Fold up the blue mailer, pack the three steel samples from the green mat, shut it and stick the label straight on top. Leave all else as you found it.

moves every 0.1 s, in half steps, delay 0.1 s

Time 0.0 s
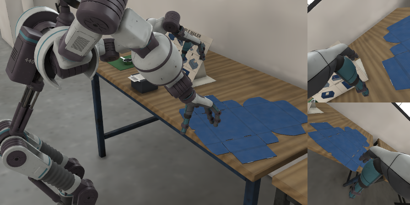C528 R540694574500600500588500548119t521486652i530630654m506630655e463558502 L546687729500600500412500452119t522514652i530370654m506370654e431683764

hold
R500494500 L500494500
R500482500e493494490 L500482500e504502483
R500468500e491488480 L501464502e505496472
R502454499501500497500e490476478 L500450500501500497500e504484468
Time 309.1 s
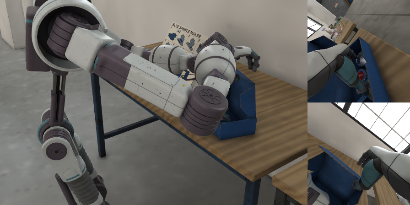C528 R594661629532593520579462548065t522515653i530601654m506601655e532632492 L570719639526596514453500588083t522512652i522372653m509446593e453669718

L500540500
Rt499499500 L503532501
L510518502
L518506505
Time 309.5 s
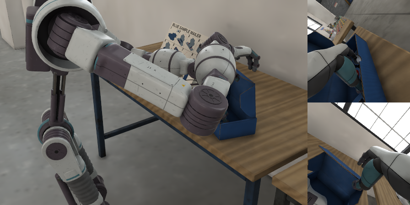C528 R594661629532593520579462548066t521515653i530601654m506601655e532632492 L571726639526596514453500588083t522512652i522372653m509446593e452671716

Rt500500501 L523500508
L522500506
L520502506
L518500507
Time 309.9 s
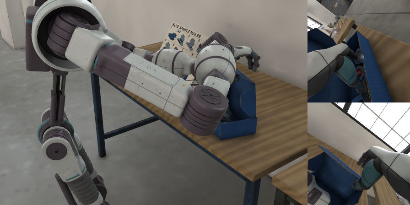C528 R594661629532593520579462548066t521514654i530601654m506601655e532632492 L575726640526596514453500588083t522512652i522372653m509446593e455670715

L509494505
L497484499
L489470496
Rt500501499 L488456498
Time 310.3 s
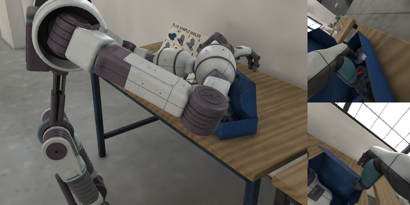C528 R594661629532593520579462548066t521514654i530601654m506601655e532632492 L576724640526596514453500588083t522512652i522372653m509446593e456669715

L483442501
L475436502
L466434508
L459434516499500503500t500495501i500507502
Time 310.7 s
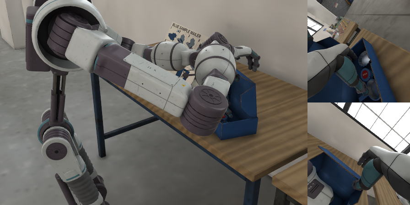C528 R594661629532593520579462548065t521515653i530601654m506601655e532632492 L572712641526595514453500588083t522512652i522372653m509446593e455667719

L455442528498502505500t500491501i500510502
L456452545497504508500i500508501
L456468565496506511500i500502500
L455480578494506511500t500496501i500504501m500500499
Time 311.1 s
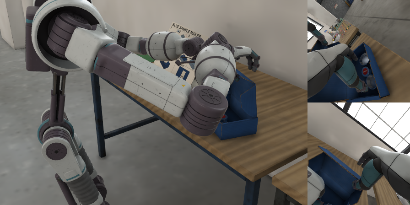C528 R593661629532593520579462548066t521515653i530601654m506601655e532632492 L563700648523596512455500589069t522504653i522382655m509446593e450661727

L453488588493508514500t500499500i500501500
Rt500500501 L453488592494508516500t500496500i500504500
L454490594494508516500t500491501i500508501m500500497
L458492588493508514500t500501500i500498500m500500501e458460540
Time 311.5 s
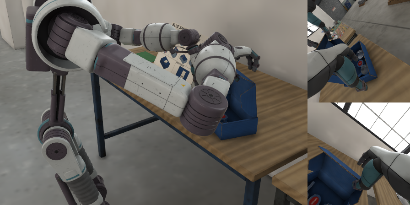C528 R593661629532593520579462548066t521514653i530601654m506601655e532632492 L552697666515599507460500591064t522500654i522385655m509446592e439653737

L474496555496504511500i500495499
L492498521
hold
hold
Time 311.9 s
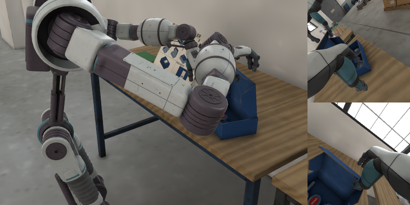C528 R593661629532593520579462548066t521515654i530601654m506601655e532632492 L547696675510599504462500593067t522501654i522382655m509446593e434648743

Rt500500499
hold
R488506497501498497500 L499500507497494503500t500498499i500502500
R469518489506498489500e478518475 L499502518494480507500t500497500i500505501m500500499
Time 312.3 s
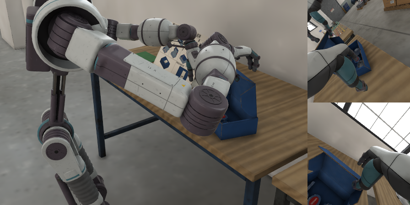C528 R593661629533592520579462548066t521514653i530601654m506601655e532632492 L547696675509599504462500592067t522502654i522382654m509446593e434648743

R454528485510498483500 L498504525491468510500t499500500i500501500
R449530483512500482500 L498504525491466510500t499500500
R449534483510500483500 L498502525492466512500
R452536484510500483500 L499502527492466512500m500500501
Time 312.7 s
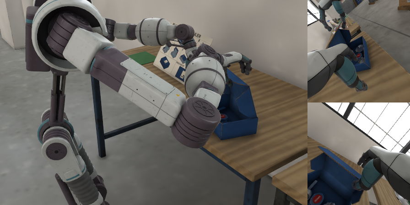C528 R585666626542587526574450545066t521514653i530601654m506601655e526639486 L547697680501600499443501582065t521500653i522384655m509446592e430647744

R454538485510500483500e454544470 L500504526491464510500
R457540486512500482500e453544472 L501506522491464508500
R459542485511500484500 L507504517491466508500
R459544485509500485500 L513504510490466507500
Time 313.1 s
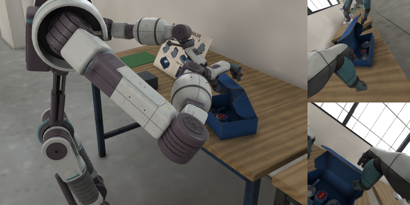C528 R576673623553578533567438541066t521514653i530601654m506601655e517648479 L547698684495600492423501564065t521500653i522384654m509446593e426646745

R459540487508500488500 L519502505489466505500
R458536488505502491500 L522502501489464505500
R455526487502504495500 L523502499489464505500
R452514486500508500500e478518494 L523504499489464505500
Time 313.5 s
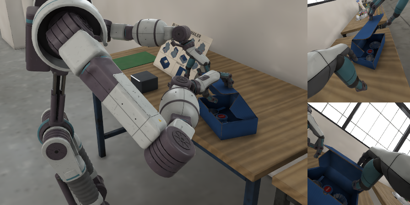C528 R567681620559573536562431537066t521514653i530601654m506601655e507657475 L551698685493598482409501542065t521500653i522384654m509446593e425648745

R452502486498510505500t500504500i500496500m500496500e489512500 L523504499489466505500
R456492493497512508500t500506500i500495500m500495500e498512512 L524504496490466502500
R466482506494514511500i500495500m500495500 L525506493490464502500
R482466523492516517500t500504500i500496500m500496500 L528504488489464500500
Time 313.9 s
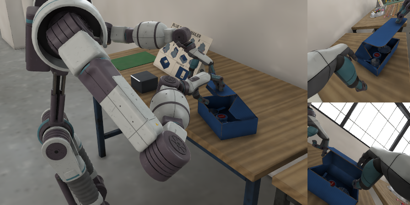C528 R557681618559575530567434533058t521519653i530597655m506597655e504660475 L556699684495596473402500518065t521500653i522383654m509446593e425651743

R494460537488516523500i500498500m500499500 L528508484489464500500
R505464548488516527500t501509499i500494499m500497499e559506596 L530510483491464500500
R517476554487514530500t500501500i500499500m500499500 L531510480491464500500
R528490560488514532500t500504500i500497500m500497500 L529512476490464498500
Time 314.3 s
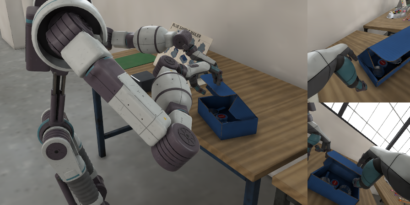C528 R556674625548586519581449529047t522525652i529592654m506594654e512663490 L562700680503594465400500492065t521500653i522383654m509446593e427657738

R525500548491510526500t499497501i500502501m500500501 L525518472492470497500
R513498525495506513500m500501500 L520522472495478498500e511534471
L513526475497488499500
R498498496t500499500 L507526482499494498500
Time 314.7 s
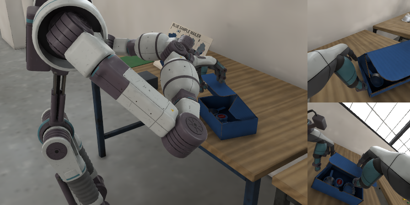C528 R560674633535593511589463527050t521523653i529593655m506594655e520664507 L568704675511592461404500472065t521500653i522383654m509446593e429665732

L503524492
L499524498
L500520500
hold
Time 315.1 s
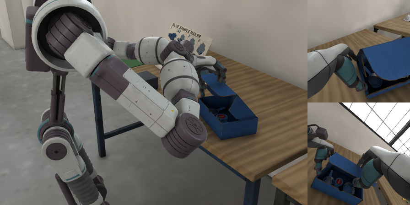C528 R560673632536593511589463527051t521522653i529593655m506594654e520664507 L568708673512591461404500471065t523500653i522383654m509446593e429668729

L499512498500500500500
hold
Lt497500500
hold
Li500501500
R503496501 Lt496499500
hold
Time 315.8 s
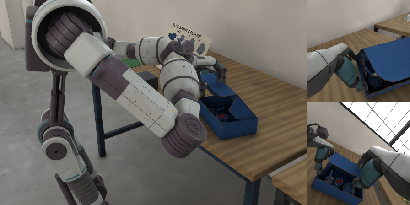C528 R559674632536593511589463527051t521522653i529593655m506594654e520664507 L568708673511591460404499471065t523501653i522383654m509446593e430668729

hold
Lt496499500
hold
R503496501 Lt495499500
R508484503499500503500
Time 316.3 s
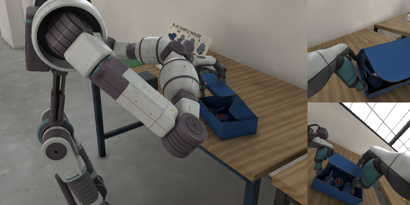C528 R560673632536593511589463527051t521522653i529593655m506594654e520664507 L568708673511591460404499471065t523500653i521383654m509446593e430668729

R518476507497500508500 Li500501501
R535488515496500515500e526478524 Lt495499500
R547508519494500520500e525480526
R543524514496500515500e512490517 Lt497499500
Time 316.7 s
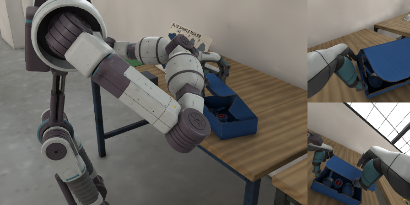C528 R564671634529595508591470527051t521522653i529593655m506594654e523661511 L568708673511591461404499471065t522500654i521384655m509446593e430668729

R531530511 Lt499495500i500504500m500500498
R518536505 Lt499489501i500509501m500501496
R512538503 Lt500483501i501515501
R515538504502500495500 Lt499486501i501512501m500500496
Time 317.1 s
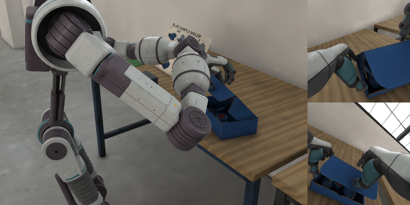C528 R570677636524597507593475528052t521522653i529593655m506594654e524661513 L568708673512591461404499471062t522499654i521387655m509446590e430668729

R518538505503500492500 Lt499491500i500506500m500500496
R522536506 Lt499498500i500499500m500500496
R522534506502500495500i500501500 Lt499500500i500497500m500500496
R507536501505500487500e485514485 Lt499502500i500495500m500500496
